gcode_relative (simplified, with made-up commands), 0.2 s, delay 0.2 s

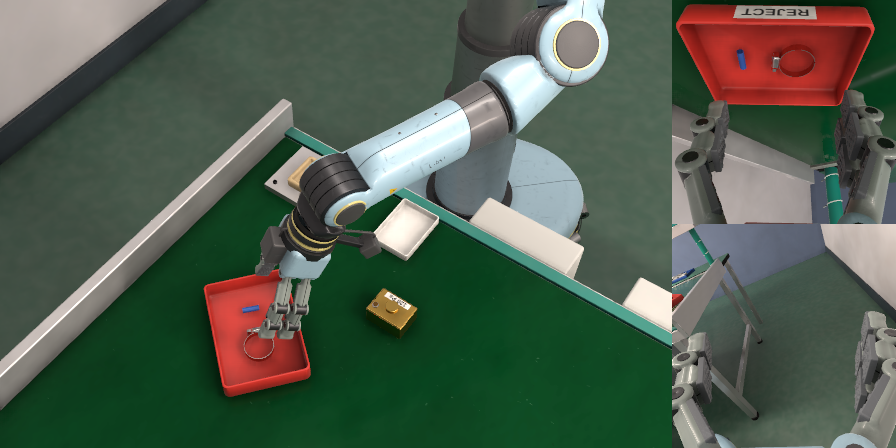R 397 -490 154, 72 68 -10, 62 -71 -33, 104. L 479 599 96, 41 3 -91, -7 100 0, 83. Camera 469 1239 1103, -8 -60 -80, -99 15 -1

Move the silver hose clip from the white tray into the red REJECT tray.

T2 G91 G1 X-6.5 Y-6.6 Z13.7 A0.0 B0.0 C0.0 S103.7
